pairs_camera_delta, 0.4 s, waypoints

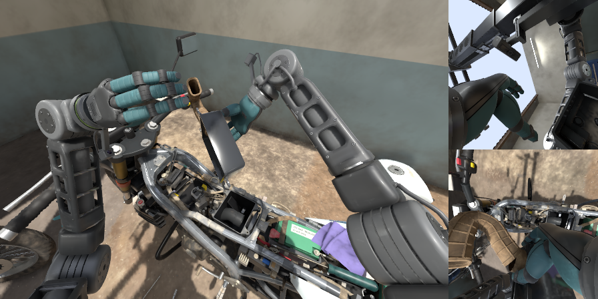R -37 -48 456, -88 45 -13, 9 44 90, 63, tips 15 12 124, 21 90 128, 4 91 125, -13 95 122. L -77 -78 280, 93 -26 24, -29 -16 94, 85, tips 15 3 125, 21 -98 126, 4 -95 126, -12 -94 123. Base. Camera 1422, 0 -72 -70

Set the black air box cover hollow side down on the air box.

R: position x=+15 y=+23 z=+33 rotation rx=+5.6 ry=+12.0 rz=-12.0 grip=-16 thumb thumb_x=+0 thumb_y=+29 thumb_z=-5 index index_x=+0 index_y=-8 index_z=+1 middle middle_x=+1 middle_y=-17 middle_z=-2 ring ring_x=+0 ring_y=-7 ring_z=+0 | L: position x=-8 y=-2 z=-3 rotation rx=+0.0 ry=-0.1 rz=+0.2 grip=+11 thumb thumb_x=+0 thumb_y=+9 thumb_z=-2 index index_x=+0 index_y=-8 index_z=-1 middle middle_x=+0 middle_y=-11 middle_z=-1 ring ring_x=+0 ring_y=-13 ring_z=-1 | base forward=+0 left=+0 turn_left=+0.0
